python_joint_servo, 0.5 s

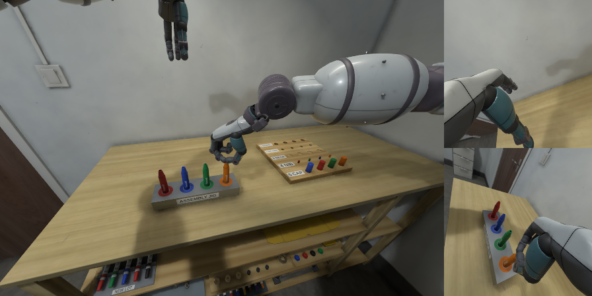R joints -12 111 55 130 89 -50 26, 616 -216 965, 0 1 -100, 81 59 0, 0, tips 23 48 131, 28 64 133, 9 54 84. L joints 148 6 -71 69 70 -100 58, 817 -143 1277, 0 0 -100, -100 0 0, 119, tips 22 14 152, 30 -130 154, 6 -130 154. Torso joints 290. Base. Camera 255 -37 1263, 78 -36 -51, -41 -91 0
right.servo_j([-0.213, 1.939, 0.960, 2.261, 1.557, -0.879, 0.450])
right.gripper.move(0.000)
right.move_thumb(0.023, 0.048, 0.131)
right.move_index(0.028, 0.064, 0.133)
right.move_middle(0.009, 0.054, 0.084)
left.servo_j([2.580, 0.110, -1.235, 1.201, 1.214, -1.752, 1.015])
left.gripper.move(0.119)
left.move_thumb(0.022, 0.014, 0.152)
left.move_index(0.030, -0.130, 0.154)
left.move_middle(0.006, -0.130, 0.154)
torso.move(0.290)
base.move(0.000, 0.000, 0.000)

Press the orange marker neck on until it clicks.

right.servo_j([-0.182, 1.899, 1.002, 2.240, 1.636, -0.950, 0.375])
right.gripper.move(0.014)
right.move_thumb(0.024, 0.033, 0.134)
right.move_index(0.026, 0.083, 0.135)
right.move_middle(0.009, 0.054, 0.091)
left.servo_j([2.582, 0.110, -1.234, 1.203, 1.215, -1.754, 1.016])
